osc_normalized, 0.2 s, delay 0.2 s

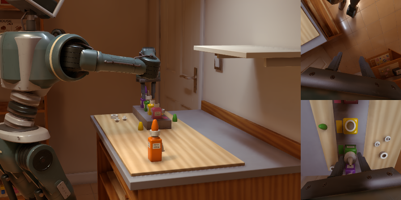R 548 -178 983, 1 1 -100, -92 40 0, 39. L 373 272 1066, 1 0 -100, -29 96 0, 52. Base. Camera -931 -1433 1320, 75 63 -18, 64 -77 0

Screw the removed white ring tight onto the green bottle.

[-0.004, 0.000, 0.000, -0.018, 0.004, 0.660, 0.12, 0.000, 0.000, 0.000, 0.000, 0.000, 0.000, 0.05, 0.000, 0.000, 0.000]
